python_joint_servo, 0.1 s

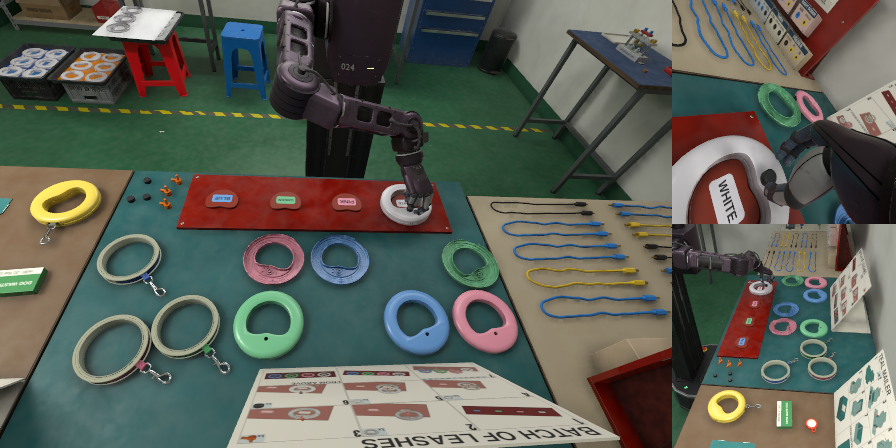R joints 84 6 -107 103 42 -66 82, 445 139 63, 1 -2 -100, 87 50 -1, 28, tips 13 19 104, 20 60 105, 6 60 106, -8 34 55, -19 34 49. Torso joints 647. Base. Camera 992 -151 648, -63 11 -77, 6 99 10
arm.servo_j([1.465, 0.103, -1.865, 1.794, 0.729, -1.160, 1.433])
arm.gripper.move(0.028)
arm.move_thumb(0.013, 0.019, 0.104)
arm.move_index(0.020, 0.060, 0.105)
arm.move_middle(0.006, 0.060, 0.106)
arm.move_ring(-0.008, 0.034, 0.055)
arm.move_little(-0.019, 0.034, 0.049)
torso.move(0.647)
base.move(0.000, 0.000, 0.000)

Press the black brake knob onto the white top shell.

arm.servo_j([1.467, 0.092, -1.855, 1.736, 0.754, -1.121, 1.398])
arm.move_little(-0.017, 0.033, 0.050)
